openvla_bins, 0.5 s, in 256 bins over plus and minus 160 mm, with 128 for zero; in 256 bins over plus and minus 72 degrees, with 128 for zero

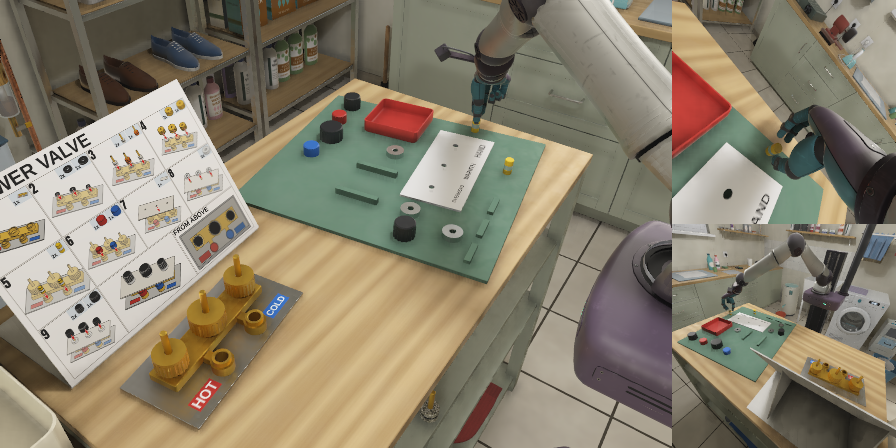R 320 -250 1327, 0 77 64, 28 -61 74, 28, tips 15 25 124, 23 69 125, 6 69 125, -10 40 66, -22 39 59. Base. Camera 1577, 0 -77 -64

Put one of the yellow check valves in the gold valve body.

127 132 131 128 128 128 59 128 133 128 128 125 128 128 124 128 128 128 128 128 128 128 128 128 128
